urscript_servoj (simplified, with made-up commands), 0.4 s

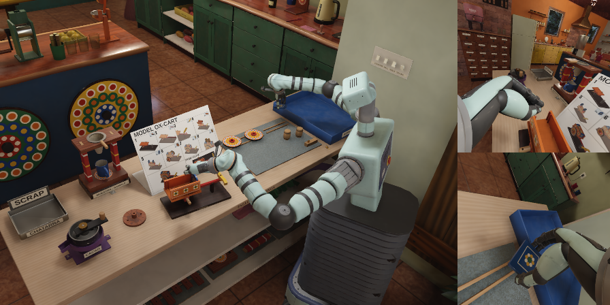R joints 83 62 -65 65 112 -137 153, 592 -435 932, -16 8 -98, 3 -100 -8, 56, tips 12 4 104, 18 73 105, 4 74 105. L joints 45 80 -19 101 59 -71 139, 643 435 1055, 74 -35 -57, -43 -90 0, 0, tips 10 -37 103, 19 -41 105, 3 -43 105. Torso joints 194. Base. Camera -72 1488 2088, 36 -71 -60, -88 -48 4
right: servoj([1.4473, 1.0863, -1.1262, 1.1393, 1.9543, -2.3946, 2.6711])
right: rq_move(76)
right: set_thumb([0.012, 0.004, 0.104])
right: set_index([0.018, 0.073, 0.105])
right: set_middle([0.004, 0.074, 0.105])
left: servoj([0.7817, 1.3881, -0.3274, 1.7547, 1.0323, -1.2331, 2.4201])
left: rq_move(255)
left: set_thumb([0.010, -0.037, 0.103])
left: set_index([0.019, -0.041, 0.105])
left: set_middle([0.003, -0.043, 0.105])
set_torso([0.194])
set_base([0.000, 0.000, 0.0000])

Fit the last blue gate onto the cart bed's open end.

right: servoj([1.4451, 1.0788, -1.1230, 1.1248, 1.9442, -2.3884, 2.6586])
right: rq_move(123)
right: set_thumb([0.013, 0.009, 0.104])
right: set_index([0.018, 0.070, 0.105])
right: set_middle([0.004, 0.073, 0.105])
left: servoj([0.7890, 1.3804, -0.3326, 1.7494, 1.0293, -1.2369, 2.4181])
left: set_thumb([0.011, -0.039, 0.102])
left: set_index([0.019, -0.040, 0.105])
left: set_middle([0.003, -0.042, 0.105])
set_base([0.004, -0.001, -0.0214])
